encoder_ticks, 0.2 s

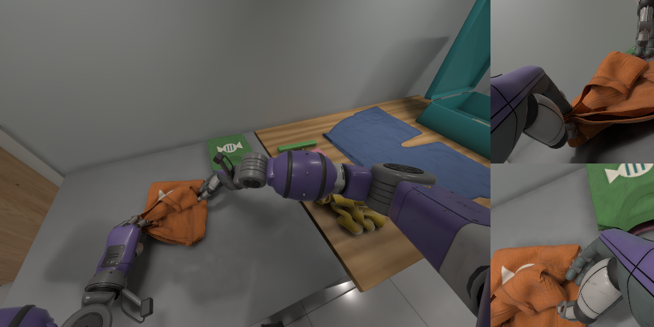R joints 82 35 -79 106 46 -47 108, 482 62 831, -19 78 -60, 89 -11 -44, 31, tips 15 24 124, 21 70 125, 4 70 125, -13 70 122. L joints 82 69 -121 131 -55 -78 116, 408 226 816, 66 3 -75, -75 11 -65, 0, tips 12 -44 122, 18 -57 126, 3 -57 126, -13 -50 122. Torso joints 403. Base. Head -11 47. Camera 174 -16 1283, 67 -14 -73, -20 -98 0
2985,2441,1147,3254,2574,1509,3277,31,15,24,124,21,70,125,4,70,125,-13,70,122,2980,2830,667,3533,1420,1159,3364,0,12,-44,122,18,-57,126,3,-57,126,-13,-50,122,403,0,0,2048,1918,2583

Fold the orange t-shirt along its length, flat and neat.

2974,2432,1149,3265,2527,1492,3325,30,15,25,124,22,69,125,4,70,125,-13,70,122,2980,2830,667,3533,1420,1159,3364,0,20,-69,109,20,-37,117,5,-46,121,-13,-50,122,403,0,0,2048,1920,2583
